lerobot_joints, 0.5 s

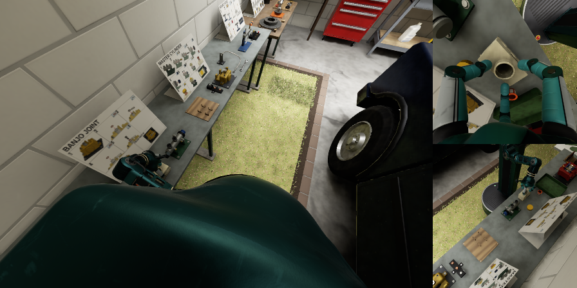R joints -86 17 97 -37 -96 -121, 175 406 89, 0 0 -100, -96 -29 0, 54, tips 0 -35 152, 30 18 152, -30 18 152. Torso joints 774. Base. Camera 89 29 801, 44 21 -87, 43 -90 0
{"j1.pos": -86.1, "j2.pos": 17.1, "j3.pos": 97.4, "j4.pos": -37.4, "j5.pos": -96.3, "j6.pos": -121.2, "grip.pos": 36, "thumb_x.pos": 0.0, "thumb_y.pos": -35.2, "thumb_z.pos": 152.2, "index_x.pos": 30.5, "index_y.pos": 17.6, "index_z.pos": 152.1, "middle_x.pos": -30.4, "middle_y.pos": 17.6, "middle_z.pos": 152.3, "t1.pos": 774.4, "forward.pos": 0.0, "left.pos": 0.0, "turn_left.pos": 0.0}

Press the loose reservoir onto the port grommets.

{"j1.pos": -86.1, "j2.pos": 16.6, "j3.pos": 96.2, "j4.pos": -37.3, "j5.pos": -94.8, "j6.pos": -120.1, "grip.pos": 31, "thumb_x.pos": 0.0, "thumb_y.pos": -31.2, "thumb_z.pos": 152.2, "index_x.pos": 26.5, "index_y.pos": 15.6, "index_z.pos": 152.2, "middle_x.pos": -26.4, "middle_y.pos": 15.6, "middle_z.pos": 152.3, "t1.pos": 774.4, "forward.pos": -0.1, "left.pos": 0.0, "turn_left.pos": 0.0}
